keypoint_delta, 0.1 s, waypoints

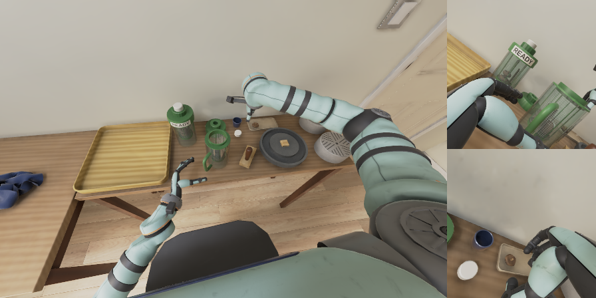R 117 433 467, -2 100 -5, 33 5 94, 27, tips 13 12 91, 13 67 91, 5 37 62. L -82 470 236, 82 9 56, 57 0 -82, 79, tips 13 7 104, 17 -85 106, 3 -85 105. Base. Camera 564, 2 82 57, 100 -2 0

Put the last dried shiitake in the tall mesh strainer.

R552560551487499497505501499t500500500i500500500m500500500 L500500501502501495498501502t500500500i500501500m500500500 B500500500
